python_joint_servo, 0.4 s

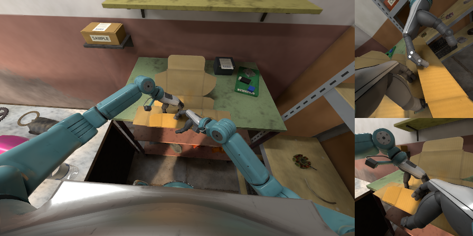R joints 15 17 -36 114 29 -53 47, 418 25 851, -9 71 -70, 99 14 2, 59, tips 15 10 124, 21 84 126, 7 84 125. L joints 53 23 -54 80 69 -64 -39, 514 58 817, 1 0 -100, -23 97 0, 59, tips 15 -10 124, 21 -84 125, 4 -84 125. Torso joints 297. Base. Head 4 57. Camera 138 5 1340, 54 4 -84, 7 -100 0
right.servo_j([0.256, 0.294, -0.622, 1.994, 0.505, -0.927, 0.823])
right.gripper.move(0.059)
right.move_thumb(0.015, 0.010, 0.124)
right.move_index(0.021, 0.084, 0.126)
right.move_middle(0.007, 0.084, 0.125)
left.servo_j([0.921, 0.395, -0.938, 1.402, 1.206, -1.124, -0.674])
left.gripper.move(0.059)
left.move_thumb(0.015, -0.010, 0.124)
left.move_index(0.021, -0.084, 0.125)
left.move_middle(0.004, -0.084, 0.125)
torso.move(0.297)
base.move(0.000, 0.000, 0.000)
head.move(0.070, 0.998)

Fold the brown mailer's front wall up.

right.servo_j([0.254, 0.295, -0.621, 1.959, 0.513, -0.915, 0.816])
right.gripper.move(0.063)
right.move_thumb(0.015, 0.009, 0.124)
right.move_index(0.021, 0.084, 0.125)
right.move_middle(0.000, 0.092, 0.126)
left.servo_j([0.905, 0.386, -0.943, 1.358, 1.217, -1.107, -0.716])
left.move_thumb(0.016, -0.011, 0.125)
left.move_index(0.021, -0.082, 0.125)
left.move_middle(0.004, -0.087, 0.126)
torso.move(0.296)
